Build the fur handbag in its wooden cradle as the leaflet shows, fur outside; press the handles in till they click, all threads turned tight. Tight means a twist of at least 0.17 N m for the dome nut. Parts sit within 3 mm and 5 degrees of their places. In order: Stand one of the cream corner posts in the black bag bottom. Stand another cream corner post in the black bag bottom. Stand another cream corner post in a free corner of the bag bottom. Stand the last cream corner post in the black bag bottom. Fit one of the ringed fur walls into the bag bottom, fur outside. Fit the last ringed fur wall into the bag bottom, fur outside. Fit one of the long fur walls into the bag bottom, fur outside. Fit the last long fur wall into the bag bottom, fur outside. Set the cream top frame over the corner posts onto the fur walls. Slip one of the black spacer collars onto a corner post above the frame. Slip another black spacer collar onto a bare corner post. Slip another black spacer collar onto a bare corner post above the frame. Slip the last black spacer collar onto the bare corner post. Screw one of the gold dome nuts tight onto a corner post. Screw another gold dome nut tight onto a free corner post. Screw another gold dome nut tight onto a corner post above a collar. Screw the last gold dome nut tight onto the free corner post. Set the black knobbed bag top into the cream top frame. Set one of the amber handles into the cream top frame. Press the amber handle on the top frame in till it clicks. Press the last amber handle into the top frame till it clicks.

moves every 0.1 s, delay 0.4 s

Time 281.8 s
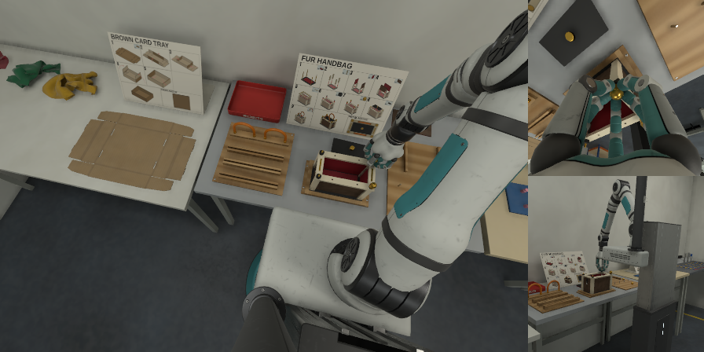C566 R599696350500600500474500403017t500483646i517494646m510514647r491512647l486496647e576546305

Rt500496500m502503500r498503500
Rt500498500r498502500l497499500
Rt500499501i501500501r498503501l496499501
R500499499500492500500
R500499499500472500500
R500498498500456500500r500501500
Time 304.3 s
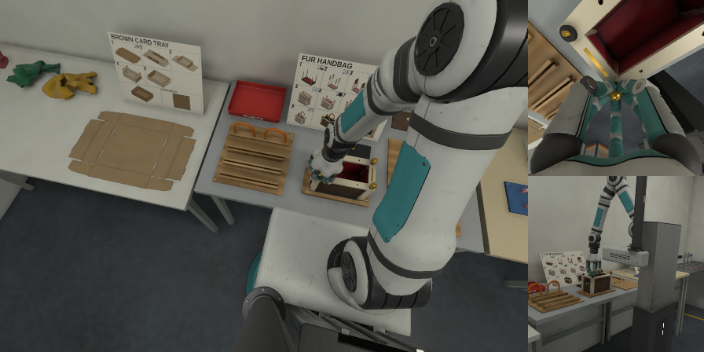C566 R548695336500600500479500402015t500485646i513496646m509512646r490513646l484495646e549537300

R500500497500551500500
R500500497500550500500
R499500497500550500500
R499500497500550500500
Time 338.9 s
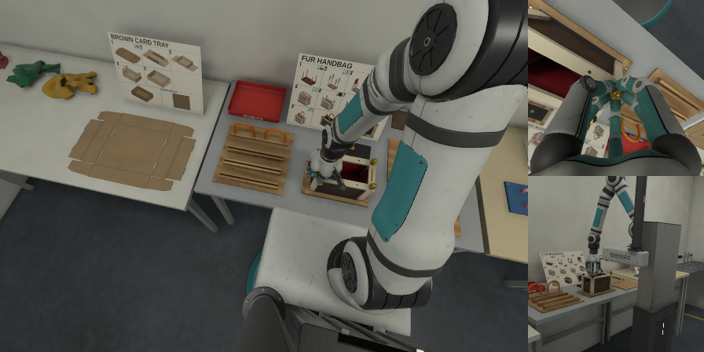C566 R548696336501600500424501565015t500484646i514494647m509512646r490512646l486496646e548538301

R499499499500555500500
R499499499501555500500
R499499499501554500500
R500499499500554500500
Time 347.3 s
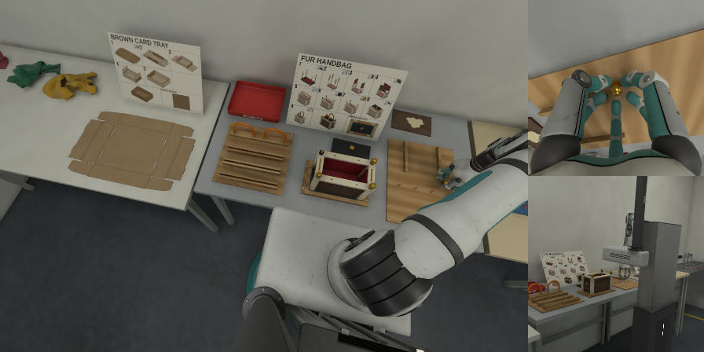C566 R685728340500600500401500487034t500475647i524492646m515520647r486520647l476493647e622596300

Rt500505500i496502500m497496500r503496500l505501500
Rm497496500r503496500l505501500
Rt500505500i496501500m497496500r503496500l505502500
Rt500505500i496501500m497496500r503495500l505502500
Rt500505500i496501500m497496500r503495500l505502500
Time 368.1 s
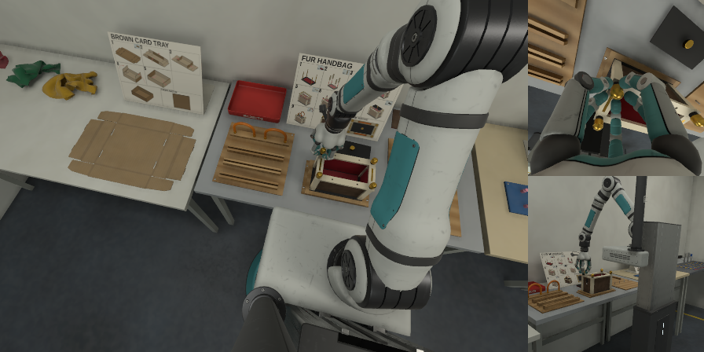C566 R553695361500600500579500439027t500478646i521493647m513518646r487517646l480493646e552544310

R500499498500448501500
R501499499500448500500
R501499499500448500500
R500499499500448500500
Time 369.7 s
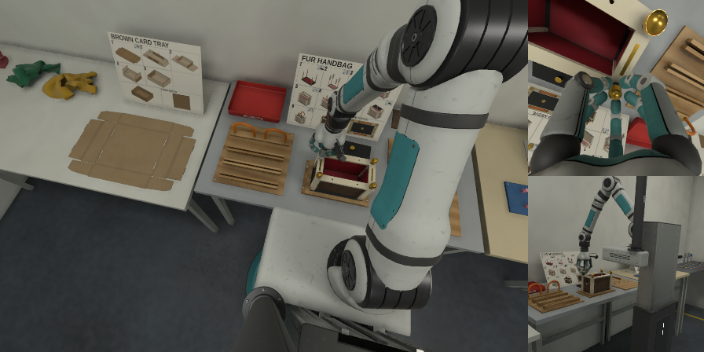C566 R554695361500600500420500560027t500478646i521493647m513517646r487517646l479493646e552544310

R500499499500448500500
R501499499500448500500
R501499499500456500500
R501499499500476501500
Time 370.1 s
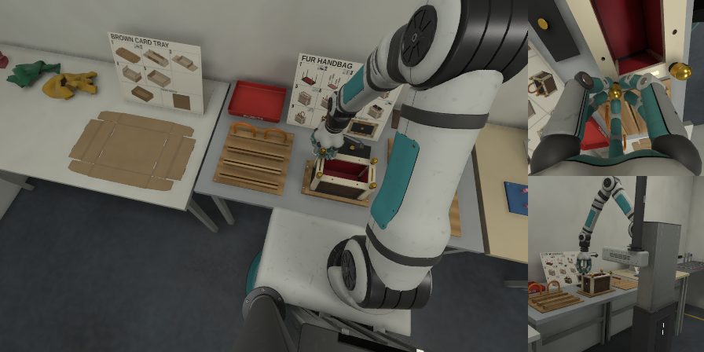C566 R554695361501600500401500486027t500478646i521493647m513517646r487517646l479493646e552544310

hold
hold
Rt500503500i497501500m499498500r502498500l502501500
Rt500505500i495502500m497497500r503496500l504502500
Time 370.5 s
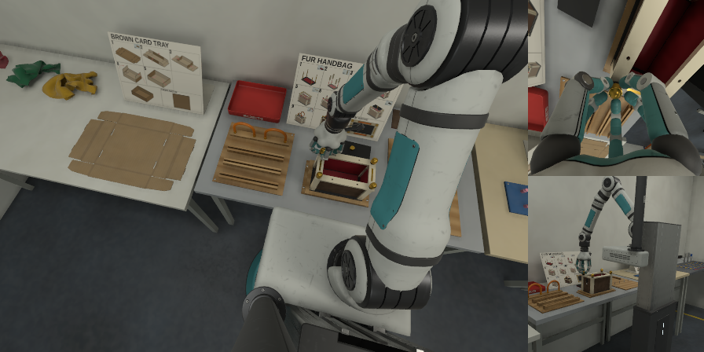C566 R553695361500600500433500426027t500478646i521493647m513517646r487517646l479493646e552544310

Ri495502500m497497500l504501500
Rt500505500i494502500m497496500r503496500l505501500
Rt500499500i499500499m497496500r503496500l505501500
Rm497496500r503496500l505502500
R500500498t500505498i494502497m498497498r502497498l504501498
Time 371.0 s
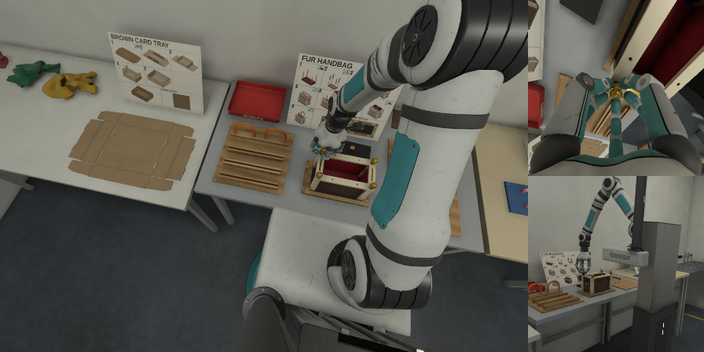C566 R554695361500600500434500425024t500481647i519494647m512516646r488516647l480494647e552544310

Rt500513494i484505492m493490492r507490492l513504492
Rt500517491i477507487m488484487r511485487l519507486
Rt500515492l519506488
R501499498500508500500i479506488
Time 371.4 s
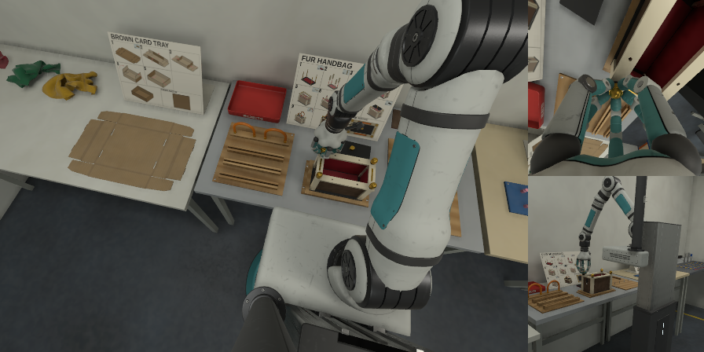C566 R553695361500600500434500425018t500481647i517495647m510514647r491513647l483494648e552544310

R501499498500528500500m489485489r511486489l518505489
R501499498500545500500t500515492i479506487m489484488r511485489l519505488
R501499498500551500500t500517490i476507484m488482486r513483486l521506486
R501499498500552500500t500519489i474507482m486480484r515481484l524507484
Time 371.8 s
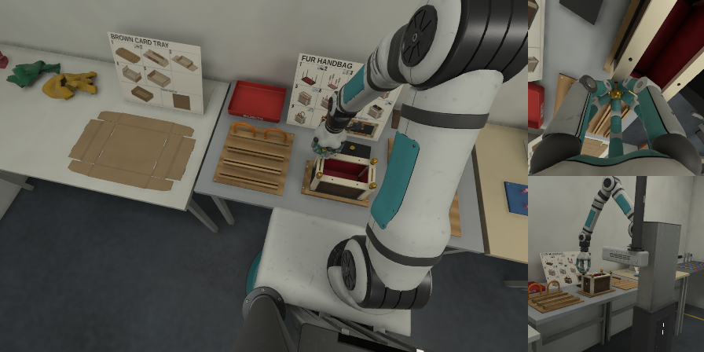C566 R553695361500600500434500425015t500484647i515496647m509513646r491512646l485495646e552544309

R501499499500552500500i472507481m485479483r516480483l525508483
R501499499500552500500
R500499499500552500500
R500499499500552500500
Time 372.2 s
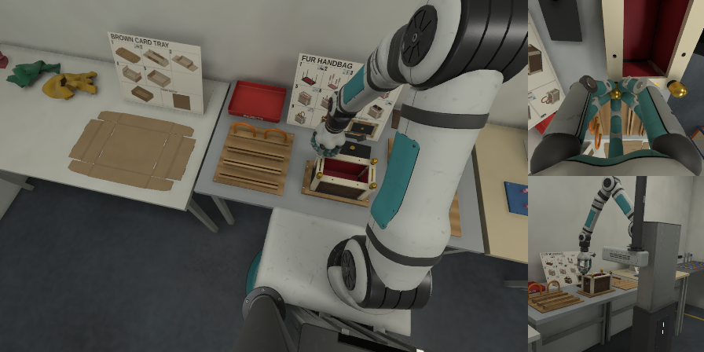C567 R554695361500600500404500473015t500484646i515496647m509513646r491512646l485495646e552544309

R501499499500552500500
R501499498501552500500
R500499498501552500500
R500499498500552500500
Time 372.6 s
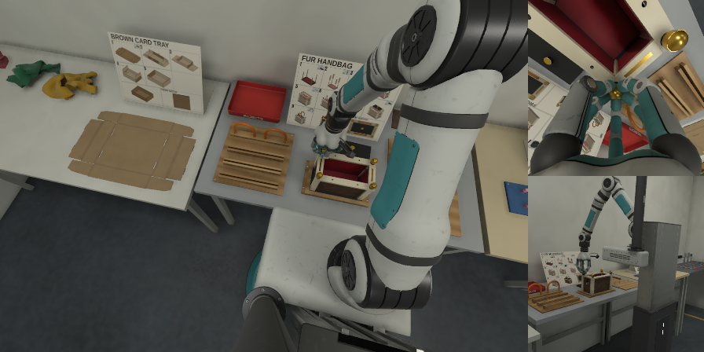C566 R554696361500600500413500549014t500484646i515496647m508513646r491512646l485496646e552545310

R500499499500552500500
R500499499500552500500
R500499499500552500500t500519488i472507480l525506483
R500499499501552500500
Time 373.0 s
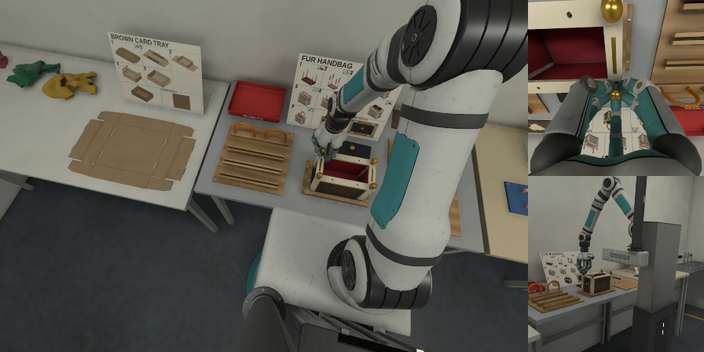C566 R554696361500600500473500596014t500484646i515496646m508513646r491512646l484496646e552544310

R500499499501552500500
R500499499500552500500
R500499499500552500500
R500499499501552500500
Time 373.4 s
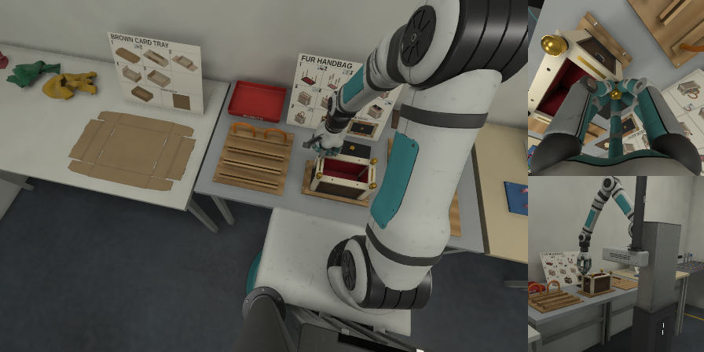C566 R553696361500600499550501587014t500484646i515497646m508513646r491512646l484496646e551545310

R500499499501552500500
R500499499500552500500
R500499499500552500500
R500499499500552500500
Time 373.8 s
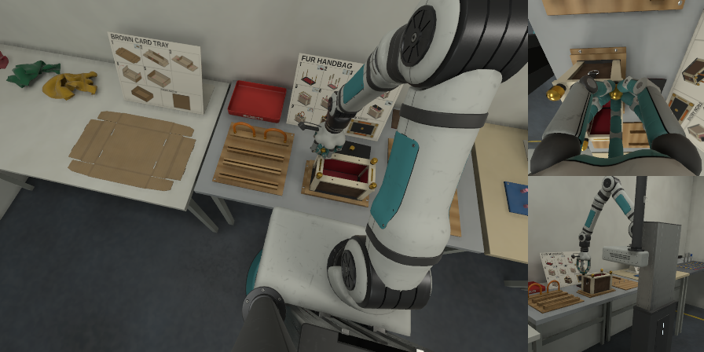C566 R554696361500600499597500526014t500485646i515497646m508513646r491512646l485496646e552545310

R500499499501552500500
R500499499501552500500
R500499499500549500500
R500499500500530500500t499519488l524507483
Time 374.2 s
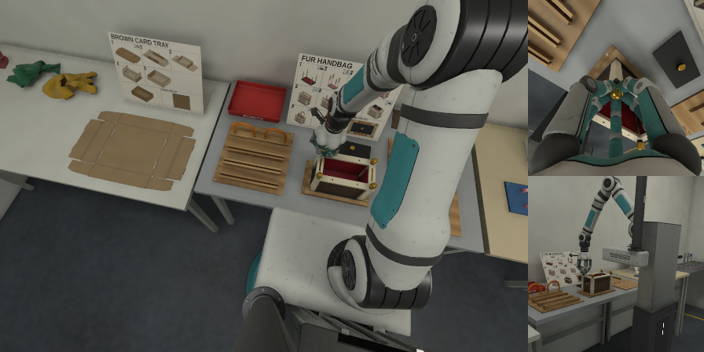C566 R554696361500600500586500450014t500485646i515497646m508513646r491512646l485496646e552545310

R500499500500510500500
hold
Rt499519488i471507479m486480484r516481483l524507484
Rt499515491i477505485m489484489r512485488l518505489
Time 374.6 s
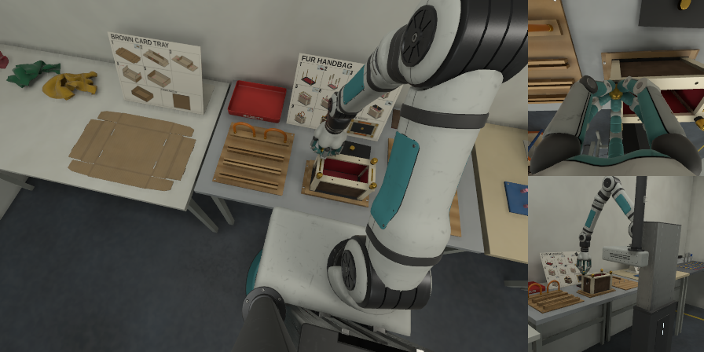C566 R554696361500600500527500404014t500485646i515497646m508513646r491512646l485496646e552545310

Rt500505498i492502496m496494497r504495497l507502497
Rt500499500i501500500m500499500r499500500l500499500
Rm500500499l499500500
Rt500499499m500500499r500500499
Ri500499499m500500499r500500499l499500499
Rt500497499i502499499m501502499r499502499l497499499
Rt500496500i503498499m502503499r498503499l496498499
Ri503498500r497503500l497499500
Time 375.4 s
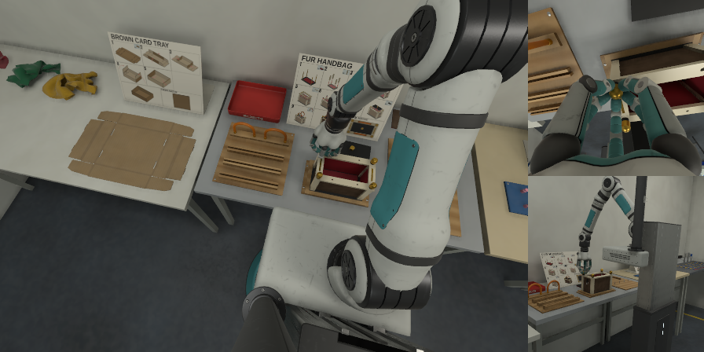C566 R553696361500600500518500402019t500483647i517497647m510515647r490514647l483496647e552545310

R501499498r498501500
R501499498500497500500m501500501r499501501l500499501
R501499498500480501500l500499501
R501499499500461501500i501499501
R501499499501451501500i501499500
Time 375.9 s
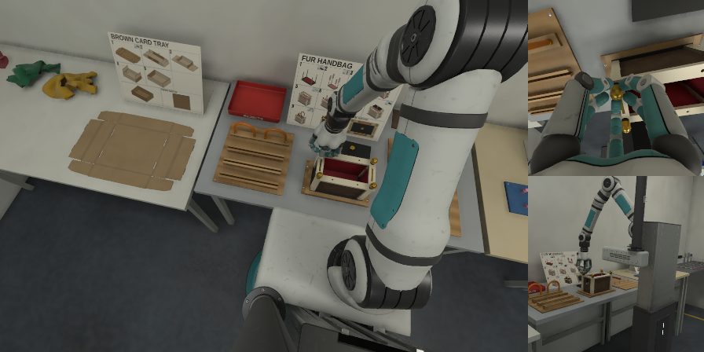C566 R553696361500600500519500402025t500479646i519495646m511518646r489516645l480495646e552545310

R500499499501448500500
R501499499500448500500t500499501m501500500
R501499499500448500500
R501499499500448500500
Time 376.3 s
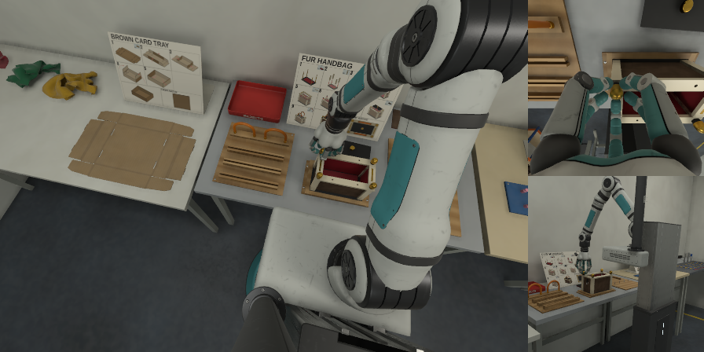C566 R554696361500600500547500412027t500479646i521494647m512518646r487517646l479494647e552545310

R500499499500448500500
R500499499500448500500
R501499499500448500500
R501499499500448500500
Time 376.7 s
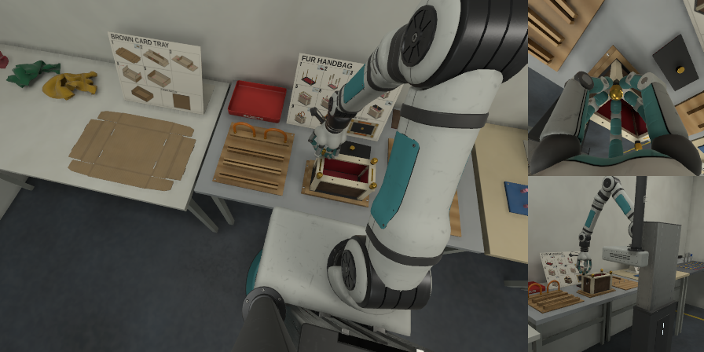C566 R554696361500600500596500471028t500478647i521494646m513518647r487517646l479494647e552545310

R501499499500448500500
R501500498500448500500
R501500498500448500500
R500499499500447500500
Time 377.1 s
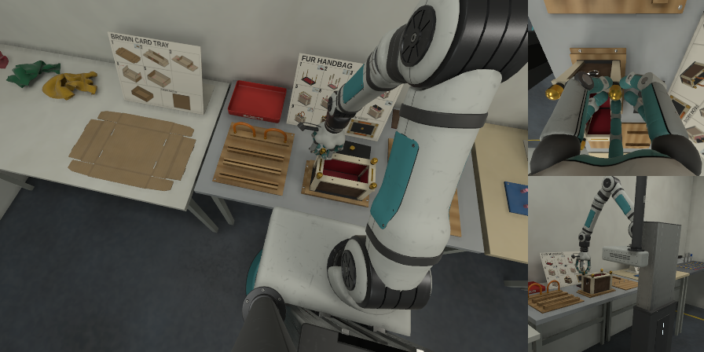C566 R553696361500600500588500548028t500478647i521494646m513518647r487517646l479494647e552545310

R500499499500447500500
R501499499500448500500
R501499499500448500500
R501499499500448500500
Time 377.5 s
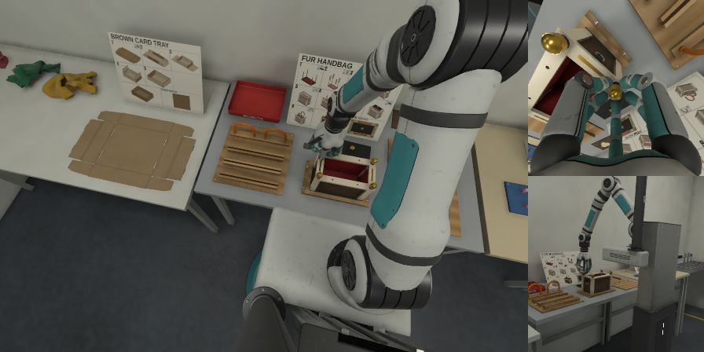C566 R554696361500600500528500596028t500478647i521494646m513518647r487517646l479494647e552545310

R501499498500448500500
R501499498500448500500
R501499499500448500500
R500499499500448500500
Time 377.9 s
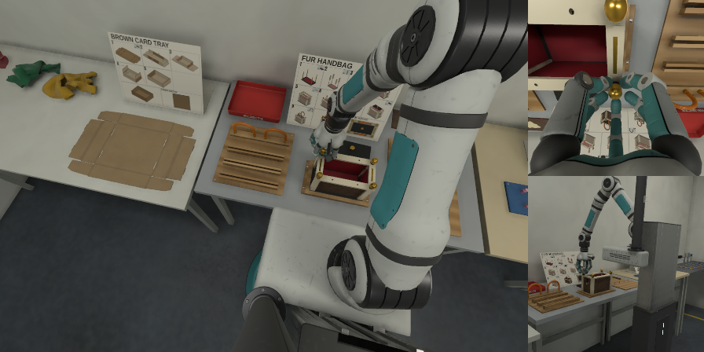C566 R553696361501600500451500587028t500478647i521494646m513518647r487517646l479494647e552545310

R500499499500448500500
R501499499500448500500
R501499499500449500500
R501499498500450500500
